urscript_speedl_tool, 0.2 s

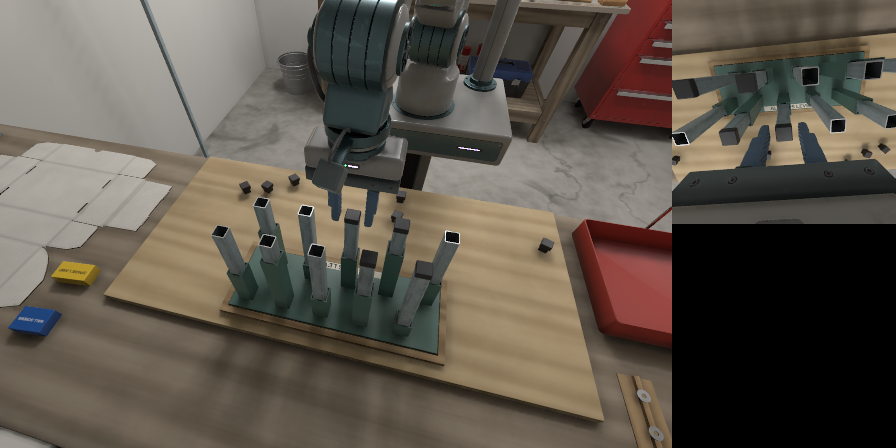R 21 336 293, 0 100 0, -97 0 24, 36. Base. Camera 559, -1 77 63, 100 1 0

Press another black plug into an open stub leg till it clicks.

speedl(in_tool([0.000, 0.000, -0.040, 0.00, 0.00, 0.00]), a=5)
rq_move(172)
set_base([0.000, 0.000, 0.00])
